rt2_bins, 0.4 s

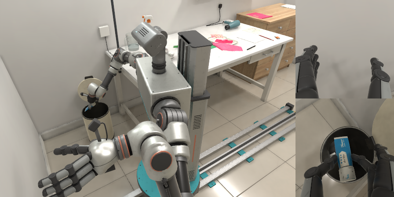R 485 -673 438, 26 -33 -91, -31 -92 24, 30, tips 0 -26 144, 23 78 145, 0 22 146, -23 86 142. L 438 502 1117, 99 8 -7, 6 -96 -27, 126, tips 0 76 145, 23 -74 147, 0 -74 147, -23 -74 147. Base. Camera 275 857 1535, -15 -80 -59, -97 22 -5

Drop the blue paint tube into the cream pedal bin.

0 119 104 101 129 127 117 225 128 128 128 128 128 128 128 128 128 128 128 128 128 128 128 128 128 128 0 128 128 128 128 128 128 128 128 128 128 128 128 128 128 128
